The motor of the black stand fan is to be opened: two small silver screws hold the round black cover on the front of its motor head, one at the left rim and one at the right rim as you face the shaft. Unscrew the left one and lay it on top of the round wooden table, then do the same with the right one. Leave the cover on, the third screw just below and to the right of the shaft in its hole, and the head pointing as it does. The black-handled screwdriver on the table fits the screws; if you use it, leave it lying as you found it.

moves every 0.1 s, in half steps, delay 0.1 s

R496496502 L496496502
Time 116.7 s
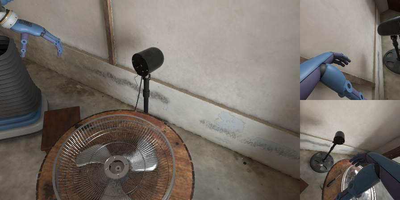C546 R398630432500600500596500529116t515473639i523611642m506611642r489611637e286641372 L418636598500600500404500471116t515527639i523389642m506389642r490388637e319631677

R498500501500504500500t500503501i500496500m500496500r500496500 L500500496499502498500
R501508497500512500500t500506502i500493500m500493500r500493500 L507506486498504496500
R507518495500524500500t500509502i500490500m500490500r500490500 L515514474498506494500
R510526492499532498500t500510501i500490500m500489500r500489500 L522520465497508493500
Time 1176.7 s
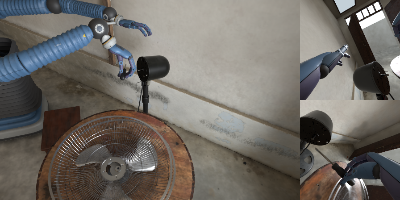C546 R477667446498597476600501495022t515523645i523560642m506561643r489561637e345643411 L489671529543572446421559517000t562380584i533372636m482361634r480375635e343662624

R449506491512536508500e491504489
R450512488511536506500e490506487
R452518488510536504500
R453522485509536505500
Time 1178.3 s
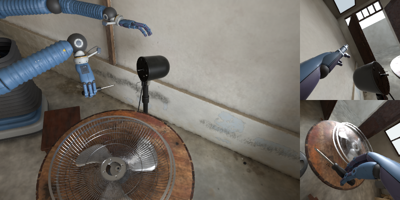C546 R436688436489599505542509410022t515523645i523560642m506561642r489561637e327653392 L489671529543572446421559517000t562380584i533372636m482361634r480375635e343662624

R452526489496536495500
R455546486494532496500
R462572481494528496500
R469590478496522495500
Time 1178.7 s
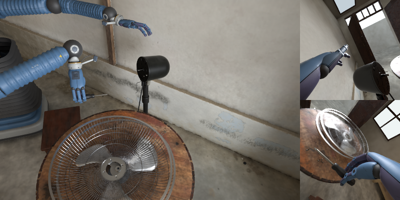C546 R427697433494600503519504402022t515523645i523560642m506561642r489561637e323656388 L489671529543572446421559517000t562380584i533372636m482361634r480375635e343662624

R476596478496518495500e487528490
R480596473497516497500e489524489
R484590467497514497500e490524491
R496574454497508497500e490520491
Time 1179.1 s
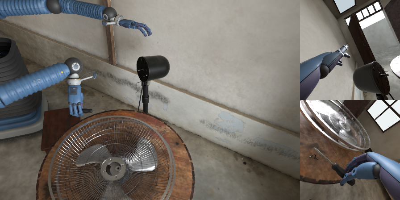C546 R422718427497600501505501400022t515523645i523560642m506561642r489561637e318663384 L489671529543572446421559517000t562380584i533372636m482361634r480375635e343662624

R509552442
R514532449
R509520464
R503508481
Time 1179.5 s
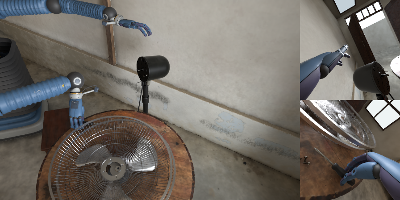C546 R424730417498600500503500400022t515523645i523560642m506561642r489561637e315666382 L489670528543572446421559517000t562380584i533372636m482361634r480375635e343662624

L494496502
Rt503529497
hold
hold
